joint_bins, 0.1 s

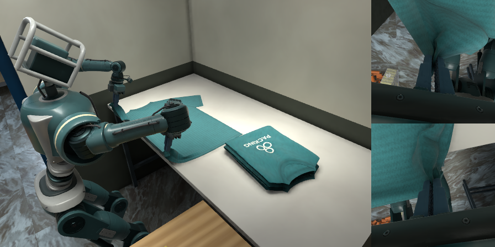R joints 102 34 -116 101 -66 78 -122, 389 -144 887, -32 0 -95, 2 -100 -1, 4. L joints 109 66 -107 116 111 -99 50, 337 293 971, -32 0 -95, 1 -100 0, 7. Torso joints 366. Base. Camera -66 -1036 1640, 46 71 -53, 81 -58 -9

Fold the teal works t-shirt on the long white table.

126 125 129 119 132 133 123 5 128 120 128 115 130 125 123 18 129 128 128 128
